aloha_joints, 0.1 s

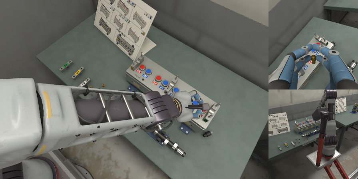R joints 27 20 118 1 -7 117, 835 -292 1120, 67 -34 -66, -67 -66 -35, 0, tips 19 -7 146, 18 5 146, -18 15 147, -18 -13 147. Torso joints 470. Base. Camera 558 -249 1639, 32 28 -91, 65 -76 -1
[0.465, 0.341, 2.062, 0.012, -0.118, 2.038, 0.00, 0.019, -0.007, 0.146, 0.018, 0.005, 0.146, -0.018, 0.015, 0.147, -0.018, -0.013, 0.147, 0.470, 0.000, 0.000, 0.000]

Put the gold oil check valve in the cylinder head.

[0.375, 0.314, 2.217, 0.044, -0.419, 1.970, 0.00, 0.019, -0.005, 0.145, 0.018, 0.002, 0.145, -0.018, 0.010, 0.145, -0.018, -0.008, 0.145, 0.470, 0.000, 0.000, 0.000]
